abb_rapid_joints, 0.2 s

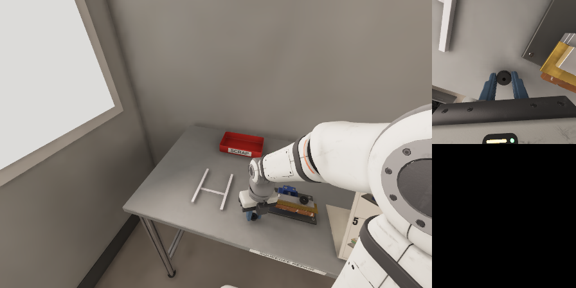R joints -21 3 138 0 40 -4, 359 118 28, -1 0 -100, 43 -90 -1, 27. Torso joints 395. Camera 8 170 590, 78 18 -60, 23 -97 0
MoveAbsJ [-21.3,2.8,137.5,0.5,40.0,-4.3], vmax, fine, tool0;
g_MoveTo 26.8;
Set_torso [394.5];

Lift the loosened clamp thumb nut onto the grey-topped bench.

MoveAbsJ [-21.3,4.1,138.3,0.6,37.9,-1.0], vmax, fine, tool0;
g_MoveTo 37.8;
